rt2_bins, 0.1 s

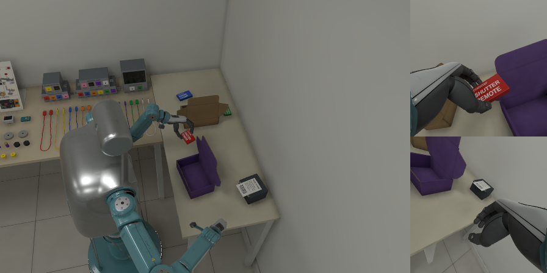R 423 -334 921, -7 20 -98, 94 34 0, 26, tips 15 27 124, 21 67 125, 4 68 125. L 475 182 1013, 26 -41 -88, -96 -14 -23, 47, tips 15 -15 125, 22 -76 125, 4 -77 125. Base. Camera 60 -867 2387, 28 56 -78, 92 -38 6

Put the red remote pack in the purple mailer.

0 128 128 128 128 128 128 186 128 128 128 128 128 128 128 128 128 127 113 117 135 135 126 170 128 128 128 128 128 128 128 128 128 128 128 128
